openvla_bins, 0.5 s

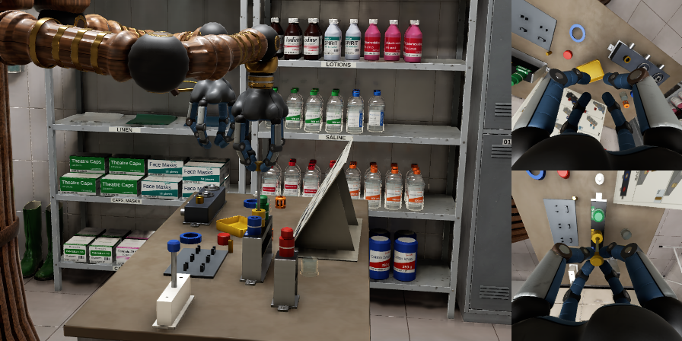R 7 -16 1722, -2 98 21, 63 18 -76, 20, tips 0 -20 178, 20 -1 177, 0 20 178, -19 0 177. L -119 -82 2020, -1 98 21, -91 -10 39, 40, tips 0 30 179, 30 0 178, 0 -30 178, -30 0 179. Base. Camera 601, 1 -98 -21

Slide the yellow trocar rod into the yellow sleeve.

127 187 141 128 128 128 6 128 133 124 121 128 123 128 120 123 136 127 123 128 128 128 128 128 128 53 128 128 128 128 128 128 128 128 128 128 128 128 128 128 128
